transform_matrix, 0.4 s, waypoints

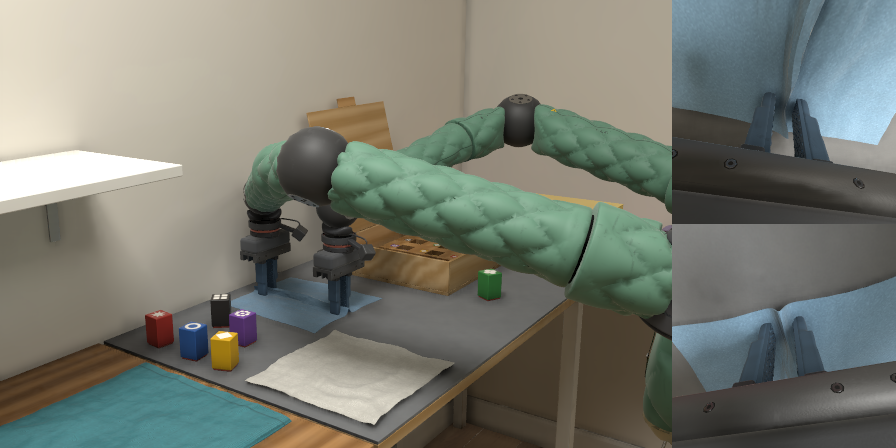R 766 105 13, 0 0 -100, 1 100 0, 19. L 963 104 13, 0 0 -100, 0 100 0, 19. Base. Camera -121 1277 564, 59 -77 -25, -80 -60 -1
right matrix: -1.000 0.005 0.001 0.766 0.005 1.000 -0.001 0.105 -0.001 -0.001 -1.000 0.013; gripper: 0.019
left matrix: -1.000 0.000 0.002 0.963 0.000 1.000 -0.002 0.104 -0.002 -0.002 -1.000 0.013; gripper: 0.019
base: 0.000 0.000 0.000

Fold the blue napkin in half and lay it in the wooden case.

right matrix: -1.000 0.005 0.001 0.766 0.005 1.000 -0.002 0.105 -0.001 -0.002 -1.000 0.012; gripper: 0.014
left matrix: -1.000 0.001 0.001 0.963 0.001 1.000 -0.003 0.104 -0.001 -0.003 -1.000 0.011; gripper: 0.015
